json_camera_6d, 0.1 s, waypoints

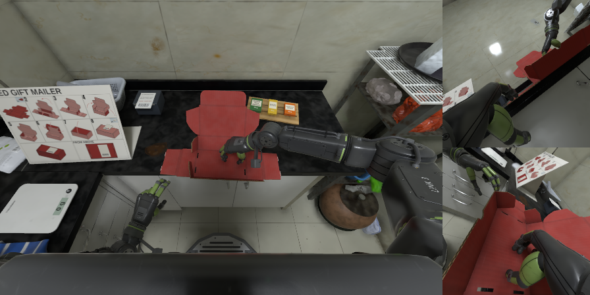R 45 52 697, -3 56 83, -94 -29 17, 41, tips 15 19 124, 24 75 125, 6 75 125, -10 40 66, -21 40 59. L -223 178 657, 23 -26 94, -19 93 31, 76, tips 15 -2 124, 23 -92 125, 7 -93 125, -10 -40 67, -21 -39 60. Base. Head 0 55. Camera 1412, 0 -57 -82
{"right": {"position": [0.045, 0.052, 0.697], "rotation": [-0.329, 0.776, -0.538, -0.944, -0.285, 0.165], "gripper": 0.041, "thumb": [0.015, 0.019, 0.124], "index": [0.024, 0.075, 0.125], "middle": [0.006, 0.075, 0.125], "ring": [-0.010, 0.040, 0.066], "little": [-0.021, 0.040, 0.059]}, "left": {"position": [-0.223, 0.178, 0.657], "rotation": [0.955, 0.245, -0.168, -0.185, 0.934, 0.307], "gripper": 0.076, "thumb": [0.015, -0.002, 0.124], "index": [0.023, -0.092, 0.125], "middle": [0.007, -0.093, 0.125], "ring": [-0.010, -0.040, 0.067], "little": [-0.021, -0.039, 0.060]}, "base": [0.000, 0.000, 0.000], "head": [0.002, 0.960]}

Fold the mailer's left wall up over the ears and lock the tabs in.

{"right": {"position": [0.047, 0.062, 0.705], "rotation": [-0.332, 0.773, -0.541, -0.943, -0.293, 0.160], "gripper": 0.043, "thumb": [0.020, 0.018, 0.125], "index": [0.024, 0.074, 0.126], "middle": [0.006, 0.075, 0.125], "ring": [-0.009, 0.040, 0.066], "little": [-0.021, 0.039, 0.060]}, "left": {"position": [-0.224, 0.194, 0.690], "rotation": [0.955, 0.246, -0.165, -0.178, 0.921, 0.347], "gripper": 0.076, "thumb": [0.015, -0.002, 0.124], "index": [0.024, -0.092, 0.125], "middle": [0.006, -0.092, 0.125], "ring": [-0.010, -0.040, 0.067], "little": [-0.021, -0.039, 0.059]}, "base": [0.000, 0.000, 0.000], "head": [0.015, 0.956]}
